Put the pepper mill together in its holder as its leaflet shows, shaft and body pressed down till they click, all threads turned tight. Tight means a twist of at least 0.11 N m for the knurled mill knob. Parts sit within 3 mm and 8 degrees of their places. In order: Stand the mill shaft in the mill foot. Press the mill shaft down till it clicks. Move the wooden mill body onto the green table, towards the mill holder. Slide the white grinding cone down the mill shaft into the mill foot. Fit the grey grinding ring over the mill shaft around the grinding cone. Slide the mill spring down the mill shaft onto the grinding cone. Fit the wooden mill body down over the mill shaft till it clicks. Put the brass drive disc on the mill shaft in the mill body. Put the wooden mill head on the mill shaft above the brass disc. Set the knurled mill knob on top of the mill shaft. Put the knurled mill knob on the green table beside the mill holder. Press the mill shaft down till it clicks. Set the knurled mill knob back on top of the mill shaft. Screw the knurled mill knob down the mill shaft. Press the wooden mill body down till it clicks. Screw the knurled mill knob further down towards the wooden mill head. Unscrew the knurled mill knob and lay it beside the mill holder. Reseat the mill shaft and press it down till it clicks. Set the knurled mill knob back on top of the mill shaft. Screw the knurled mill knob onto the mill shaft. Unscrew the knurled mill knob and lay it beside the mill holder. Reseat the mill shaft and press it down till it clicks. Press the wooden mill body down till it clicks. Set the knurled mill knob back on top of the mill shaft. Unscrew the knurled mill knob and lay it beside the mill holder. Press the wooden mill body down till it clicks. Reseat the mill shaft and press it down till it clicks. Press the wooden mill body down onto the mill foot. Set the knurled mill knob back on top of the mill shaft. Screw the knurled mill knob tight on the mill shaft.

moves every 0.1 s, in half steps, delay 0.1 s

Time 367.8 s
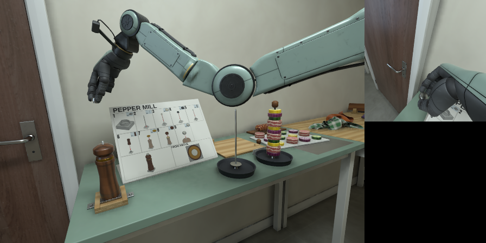C511 R423503399472593477433498574017t519536648i531571650m508572650r487552567e531497365

R449470475505472496500
R469468482507468496500
R492466488507466496500
R519466497506466498500
R544466505506464500500
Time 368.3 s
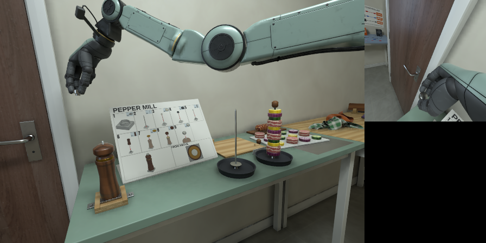C511 R418494394484596476413499550017t519536648i531571650m508572650r487552567e527479367

R559472507506464498500
R566476507505464496500
R570486496505462496500
R572504486506464495500
R559530468505472496500
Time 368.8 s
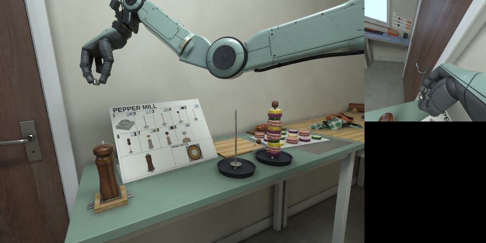C511 R437490394494598479402498518017t519536648i531571650m508572650r487552567e532487374

R539560451502484496500
R517580440
R502586438500504497500
R495584441500508497500
R496578449499508498500
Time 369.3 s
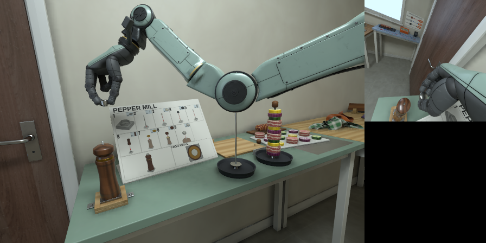C511 R441510378496598480401499515017t519536648i531571650m508572650r487552567e536509364

R497568460499506498500
R498560473499504498500t501508498i499495498m500497498
R498546486
R500534494
R502520499m500497499
